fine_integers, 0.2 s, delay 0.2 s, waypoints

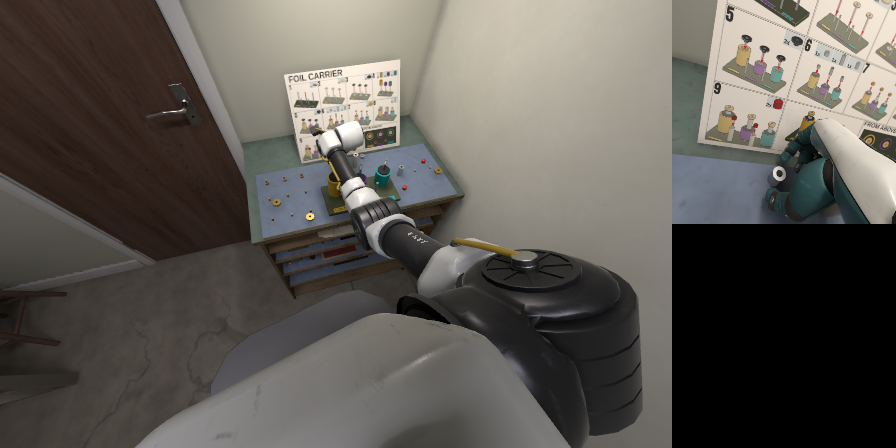R 673 -308 43, 12 21 -97, 87 -50 0, 22, tips 15 20 124, 15 72 126, 6 43 74, -10 40 66, -21 39 59. Base. Camera 59 -33 672, 47 -22 -86, -42 -91 0
67275,-30822,4338,-25990,-15006,-3199,2215,1517,2039,12412,1516,7195,12559,580,4313,7401,-984,3987,6631,-2090,3882,5947,0,0,0

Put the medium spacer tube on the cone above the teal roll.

67299,-30871,4013,-25938,-15125,-3212,1566,1518,2489,12417,1516,6795,12559,574,4376,7348,-988,3997,6682,-2044,3884,5963,15,-7,-7
